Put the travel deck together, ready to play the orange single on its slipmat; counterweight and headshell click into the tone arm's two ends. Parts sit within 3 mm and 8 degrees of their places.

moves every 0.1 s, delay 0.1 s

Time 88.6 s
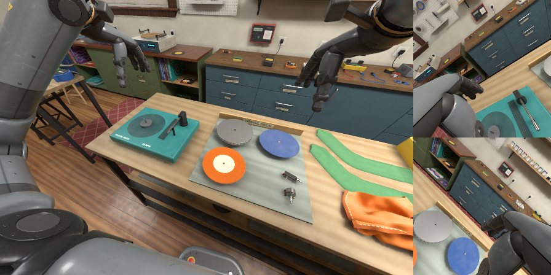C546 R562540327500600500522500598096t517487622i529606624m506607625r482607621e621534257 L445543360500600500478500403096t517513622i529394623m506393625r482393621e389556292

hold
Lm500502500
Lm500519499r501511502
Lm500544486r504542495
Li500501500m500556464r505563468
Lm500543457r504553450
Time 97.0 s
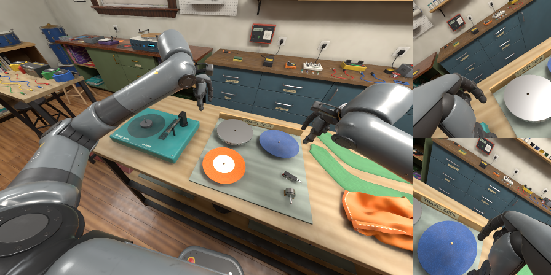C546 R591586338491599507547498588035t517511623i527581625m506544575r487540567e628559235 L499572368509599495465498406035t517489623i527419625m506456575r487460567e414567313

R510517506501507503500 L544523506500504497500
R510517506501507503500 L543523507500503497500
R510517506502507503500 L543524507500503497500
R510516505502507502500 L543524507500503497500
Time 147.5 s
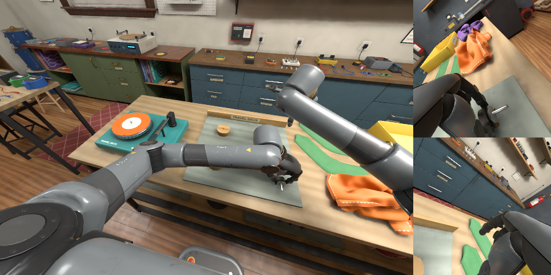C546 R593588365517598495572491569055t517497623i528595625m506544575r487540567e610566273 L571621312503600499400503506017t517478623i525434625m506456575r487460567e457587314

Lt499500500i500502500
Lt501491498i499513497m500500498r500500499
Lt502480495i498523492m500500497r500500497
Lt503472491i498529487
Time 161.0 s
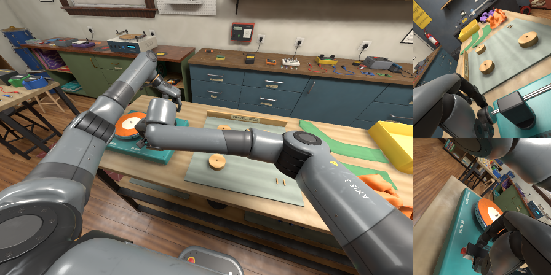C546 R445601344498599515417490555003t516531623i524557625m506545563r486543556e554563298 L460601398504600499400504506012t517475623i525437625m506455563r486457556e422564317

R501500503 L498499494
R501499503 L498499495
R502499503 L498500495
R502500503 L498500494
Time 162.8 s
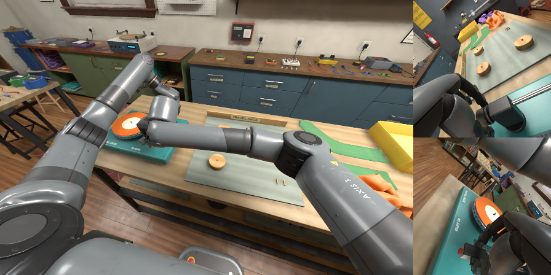C546 R446601346498599515417490555011t516527623i525563625m506545564r486543557e554563298 L459601394504600499400504506019t516479623i525432626m506455564r486457557e417566314

Rm500500506r500499506 Li500495500m500500506r500501506
Rm500501505r500500505 Lm500500505r500500505
Li500501500m500501504
R500496499m500500502 L500496500
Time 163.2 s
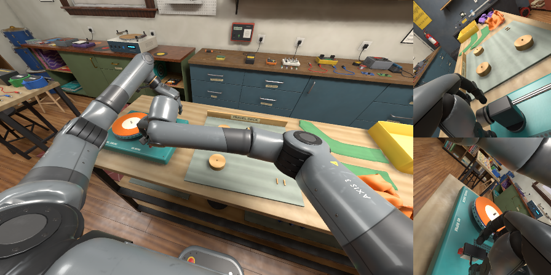C546 R446601347498599515417490555021t517521623i526572625m506544573r487540565e554563298 L459601394504600499400504506031t517486623i526421625m506456572r487460565e417566314

R500489499 L500490500t500499500
R501484496 L499486502
R503485488501499499500 L496485505
R504490481501498499500 L493489511500501500500
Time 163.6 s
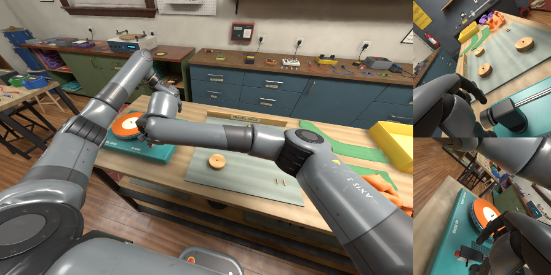C546 R446597346498599515417490555021t517521623i526572625m506544575r487540566e554561299 L459598394504600498400504506030t517486623i526422625m506456574r487460566e418565315

R506496476501497499500 L489496516500502500500
R506502476501497498500 L489503516501502501500
R505508479501498498500 L492509512
R503511486501498499500 L494512507
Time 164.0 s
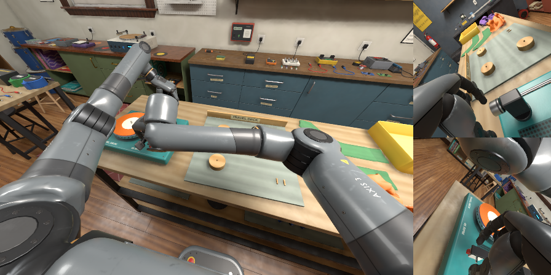C546 R448595337499599517415490551021t517521623i526572625m506544575r487540566e558561299 L455595400504600499400504508030t517485623i526422625m506456574r487460566e425558319

R502513494 L496512502
R501511499500500500500 L499509500
R500505501 L500504500500500500500
hold
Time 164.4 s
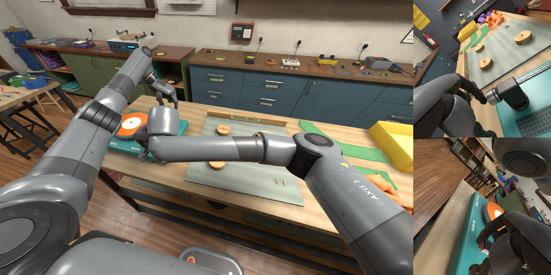C546 R449600333500598518414491550021t517521623i526572625m506544575r487540566e560564298 L453600402503600499400503509030t517485623i526422625m506456574r487460566e429558321

R500500500
hold
L500500500
hold
R501499502 L499500498
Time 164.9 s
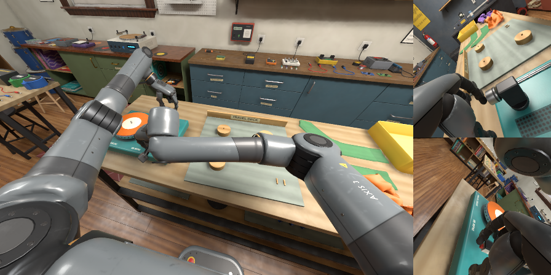C546 R449600333500598518414491550021t517521623i526572625m506544575r487540566e560564298 L453601402503600499400504509030t517485623i526422625m506456574r487460566e429558321

R501499504 L499499496
R501500505 L499499494
R501500504e500496501 L499500494500501500500
R501500504 L499500495
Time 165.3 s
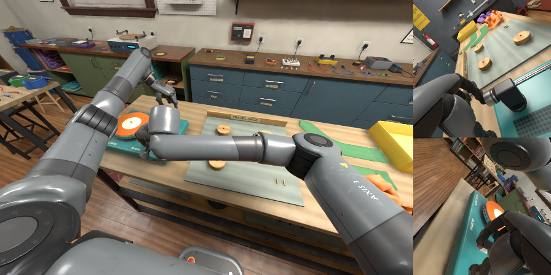C546 R449600335500598518414491550021t517521623i526572625m506544575r487540566e560564298 L453600400503600499400503509030t517485623i526422625m506456574r487460566e426560319

R502500504 L499500495
R502499504i500501500 L498500493
R503499506 L498500492
R503500507i500502500 L497501491
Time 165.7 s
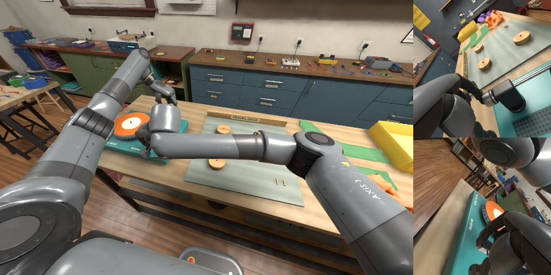C546 R449600335499598518413491549020t517521623i526571625m506544575r487540566e560563298 L452600399504600500400504508030t517485623i526421625m506456574r487460566e423561318

R504500508 L496501490
R505500509i500504500 L496501488
R505499510 L497501487499503501500
R500499498500500500500i501506501 L500498498500500500500i500502500
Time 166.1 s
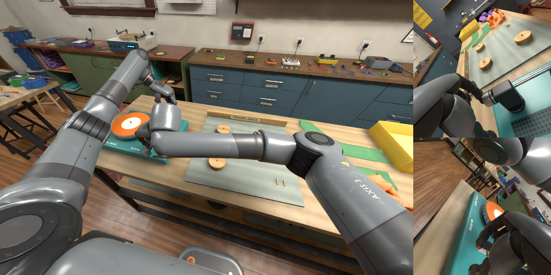C546 R449600336499599517413491548019t517521623i525568624m506544575r487540566e560563297 L452600398504600500400504506031t517485623i527421625m506456574r487460566e420563316

R501499497501502499500
Ri501506501 Li500503500
hold
R500499500i500503501
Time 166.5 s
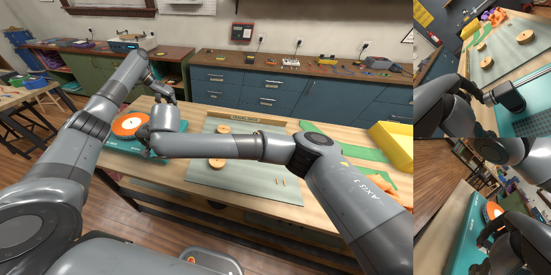C546 R449600335499598517413491549021t517520623i526573625m506544575r487540566e560563298 L452600399504600500400504504030t517485623i526421625m506456574r487460566e420563316

hold
R501499500
R500500497501502500500i500502500 L500500500
R499500494i500501500 L501500503i500503500
R498500492 L501500506
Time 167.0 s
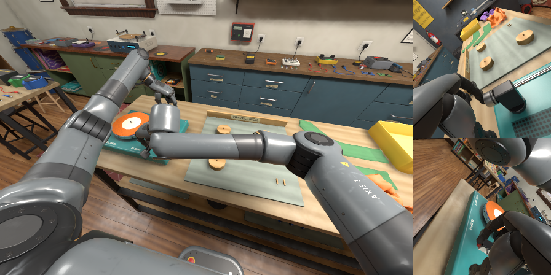C546 R449600335500598518414491550022t517521623i526574626m506544575r487540566e560563298 L452600399504600500400504505030t517485623i526422625m506456574r487460566e421562317

R498500491i500498500 L502500508i500501500
R499500494 Li500499500
Ri500498499 L502499502i500498500
hold
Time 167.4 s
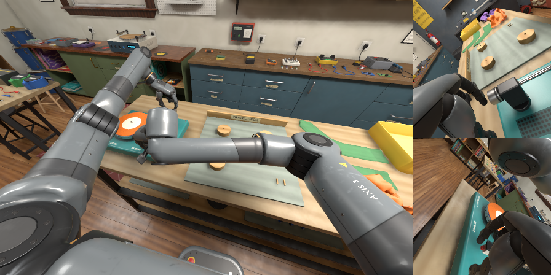C546 R448600332500598518414490550022t517521623i526574625m506544575r487540566e560564298 L453600402504600500400504506029t517485623i526424625m506456574r487460566e426559320

hold
hold
R501500501 L500501499
R501500503 L500501497500501500500
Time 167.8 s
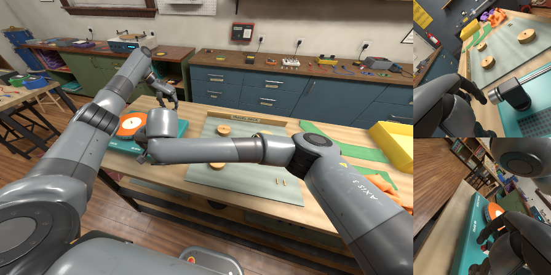C546 R448600332500598518414491550021t517521623i526572625m506544575r487540566e560564298 L453600402504600500400504506030t517485623i526422625m506456574r487460566e427559320

R501499504499500499500 L499501495500502500500
R501499504 L498501495
R501499504 L498501496500501500500
R502500504 L499500496500501500500
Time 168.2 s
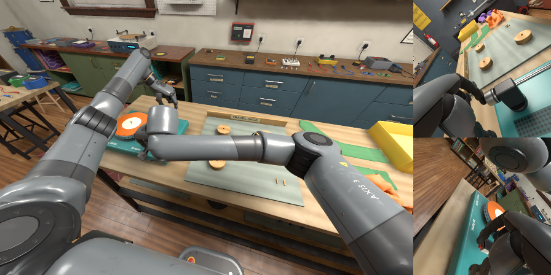C546 R449600334501598517414492550021t517521623i526572625m506544575r487540566e559563298 L453600400504600500400504508030t517485623i526422625m506456574r487460566e425561319

R502500505 L499500496499501501500
R502500505 L499500496
R501499504
R502499505i500500501 L499501495
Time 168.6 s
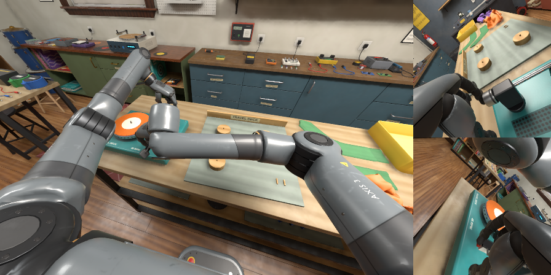C546 R449600335500599517414492550021t517521623i526572624m506544575r487540566e559563298 L452600399503600500400503508030t517485623i526422625m506456574r487460566e423561318

R503500507 L499501495500501500500
R504500508 L499501494
R505500509i500503501
R506500511 L498501493
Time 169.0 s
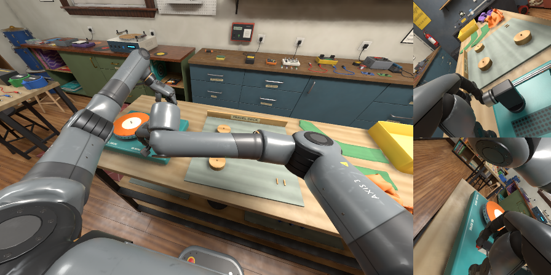C546 R449600336500599517413492548020t517520623i526569625m506544575r487540566e560563298 L452600399503600500400503507030t517485623i526422625m506456574r487460566e422562317

R506499512 L498501492
R507499513i500504500 L498501492
R508499514 L498501491
R508500515i501507500 L498501490
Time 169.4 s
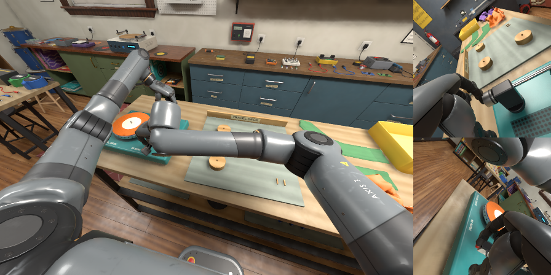C546 R449600336499599516412492547019t517521623i525568625m506544575r487540566e559563298 L452600399503600500400503506030t517485623i526421625m506456574r487460566e421563317

R509500517i501508501 L498501490
R510500518i501510501 L497501489i500502500
Ri501511502
R500499499500500500500i501512502 L501499499500500500500i500503500
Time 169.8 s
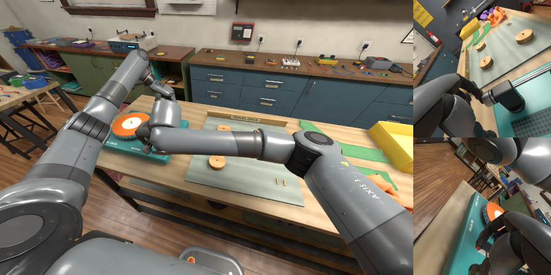C546 R449600337499599516412492546018t517521623i525567624m506544575r487540566e559563298 L452600399503600501400503504031t517485623i527420625m506456574r487460566e420563316

Ri501513502
R500500501i501511501 L500499498i500503500
hold
hold
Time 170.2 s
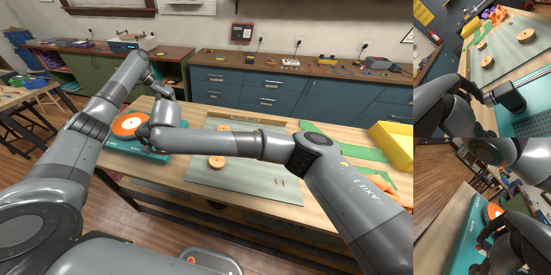C546 R448600336498599516411492545023t517521623i526576625m506544575r487540566e559563298 L452600399503600501400503503030t517485623i526422625m506456574r487460566e419564316

Ri500504501
R500499501t500496500i501507500 L500499499t500502500i500500499
R499494498t499491500i501513500 L500494502t500506500i500495500
R499487494t500488500i502517499 L500487506i500494500
R505476491t500491500 L495476505i500494500
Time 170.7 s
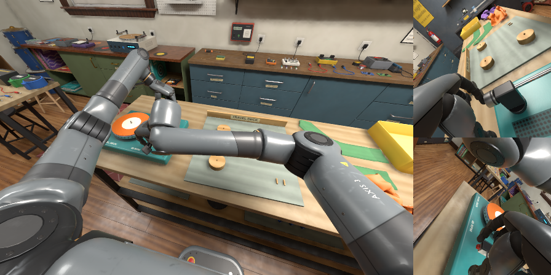C546 R448599336499599516411492546028t517517624i527581625m506544575r487540566e559563298 L452599399503600501400503504032t517487623i526421625m506456574r487460566e421563317

R514468490i500499500 L486468502
R522466487i500494500 L476466500i500499500
R526468485i499493500 L471468500
R523476487e522488498 L475476500
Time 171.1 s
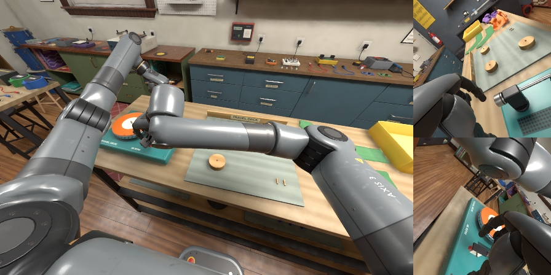C546 R454587332499599516412491546041t517509624i527588625m506544575r487540566e565559299 L446587401503600501400503504039t517491623i527415625m506456574r487460566e423554319

R517484491 L482483501
R509491496 L490491501
hold
hold
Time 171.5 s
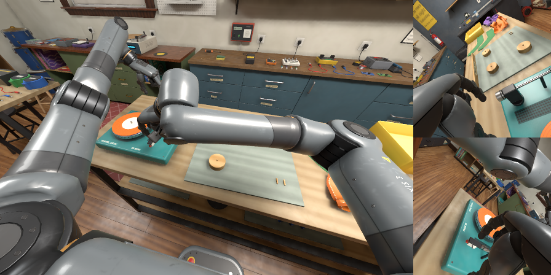C546 R461579328498599516412491546039t517508623i527585625m506544575r487540566e571555298 L438578401503600501400503504039t516491623i527416625m506456574r487460566e427545321

hold
hold
hold
hold
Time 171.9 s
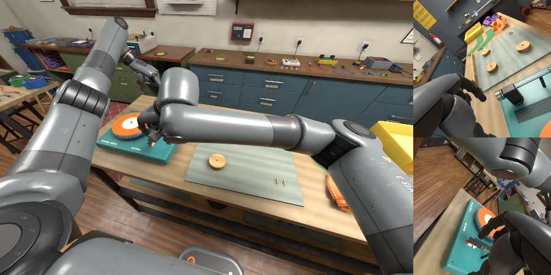C546 R461579328499599516412492546039t517508623i527585625m506544575r487540566e572555298 L438579401503600501400503504039t516491623i527416625m506456574r487460566e427545321

hold
hold
R500500499
hold
hold
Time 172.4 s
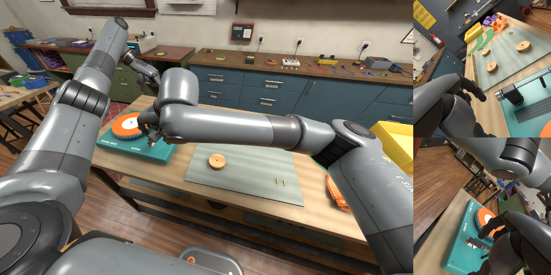C546 R461579328499599516412492546039t517508623i527585625m506544575r487540566e572555298 L438579401503600501400503504039t516491623i527416625m506456574r487460566e427545321

hold
hold
hold
hold
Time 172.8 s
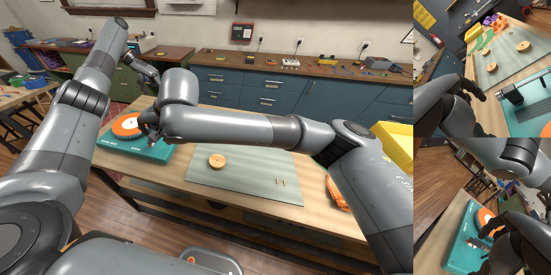C546 R461579328499599516412492546039t517508623i527585625m506544575r487540566e572555298 L438579401503600501400503504039t516491623i527416625m506456574r487460566e427545321

done
